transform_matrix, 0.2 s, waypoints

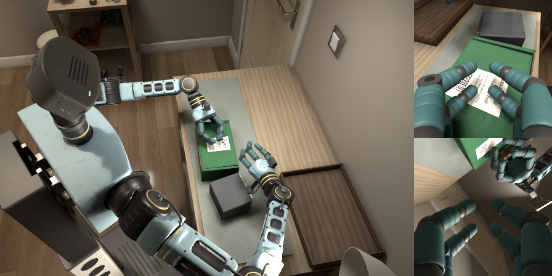R 497 -179 190, 39 89 -23, -70 45 56, 17, tips 18 -16 131, 19 17 132, -19 16 131, -19 -16 131. L 467 -35 122, -14 -86 -49, -98 19 -4, 14, tips 19 15 131, 19 -15 131, -19 -15 131, -19 15 131. Base. Camera -6 -526 1086, 38 43 -82, 77 -64 2
right matrix: -0.603 -0.696 0.390 0.497 0.056 0.451 0.891 -0.179 -0.796 0.559 -0.233 0.190; gripper: 0.017; thumb: 0.018 -0.016 0.131; index: 0.019 0.017 0.132; middle: -0.019 0.016 0.131; ring: -0.019 -0.016 0.131
left matrix: -0.128 -0.982 -0.142 0.467 -0.474 0.186 -0.861 -0.035 0.871 -0.043 -0.489 0.122; gripper: 0.014; thumb: 0.019 0.015 0.131; index: 0.019 -0.015 0.131; middle: -0.019 -0.015 0.131; ring: -0.019 0.015 0.131
base: 0.000 0.000 0.000

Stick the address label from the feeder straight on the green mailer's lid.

right matrix: -0.603 -0.696 0.389 0.496 0.056 0.450 0.891 -0.179 -0.796 0.559 -0.232 0.190; thumb: 0.018 -0.017 0.131; index: 0.019 0.017 0.131
left matrix: -0.128 -0.982 -0.141 0.462 -0.474 0.186 -0.861 -0.043 0.871 -0.044 -0.489 0.116; index: 0.019 -0.016 0.131
